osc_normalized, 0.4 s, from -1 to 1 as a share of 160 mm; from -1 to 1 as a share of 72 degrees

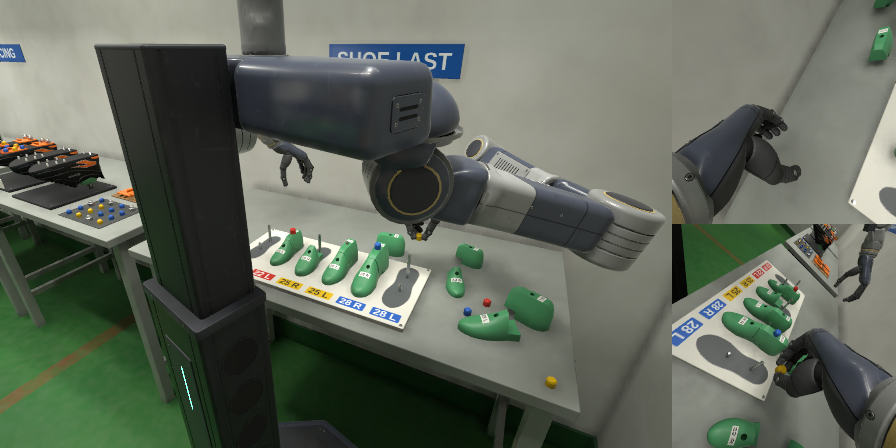R 402 -82 131, 0 -1 -100, -25 97 -1, 9, tips 16 36 124, 21 61 125, 4 59 125, -12 55 122, -28 57 109. L 421 381 155, 0 0 -100, -94 34 0, 60, tips 15 -9 125, 21 -84 125, 4 -84 125, -12 -85 122, -28 -87 109. Base. Camera -311 -438 545, 67 59 -45, 66 -75 0

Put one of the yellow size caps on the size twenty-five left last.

[-0.280, 0.649, -0.017, 0.000, 0.000, 0.000, 1.00, 0.000, 0.000, 0.000, 0.000, 0.000, 0.000, 0.000, 0.000, 0.000, 0.000, 0.000, 0.000, 0.000, 0.000, 0.000, 0.000, 0.002, -0.001, 0.000, 0.000, 0.000, -0.26, 0.000, 0.000, 0.000, 0.000, 0.000, 0.000, 0.000, 0.000, 0.000, 0.000, 0.000, 0.000, 0.000, 0.000, 0.000, 0.000, 0.000, 0.000]
